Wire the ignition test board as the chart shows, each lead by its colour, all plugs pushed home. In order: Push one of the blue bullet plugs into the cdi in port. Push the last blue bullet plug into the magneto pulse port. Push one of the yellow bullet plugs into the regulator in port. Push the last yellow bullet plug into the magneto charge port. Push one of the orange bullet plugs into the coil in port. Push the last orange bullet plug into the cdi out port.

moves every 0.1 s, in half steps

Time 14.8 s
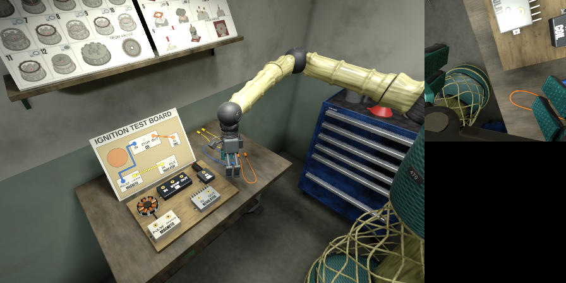C537 R513655414502599484494516599112e593579507

R497562618506564488500e547536553
R500558613506560488500e543532545
R504556606506558488500e543528541
R511552598506554490500e542524537
R513548591506548492500e541524536
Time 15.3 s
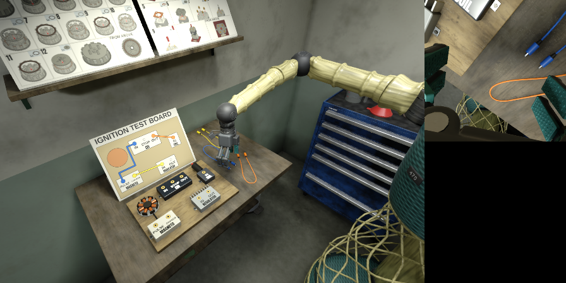C537 R515670443505599487548509587112e605587519

R516544585506544492500e541522534
R515538573506538492500e530516524
R517536564507534494500e530518524
R515530554505528495500
R512522544503524497500
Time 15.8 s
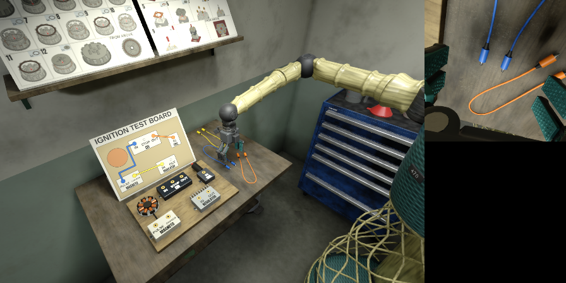C537 R519680461507599489574502568112e614592526

R512520532503518497500
R507510523501512498500
R503504512501506498500
hold
R500498498
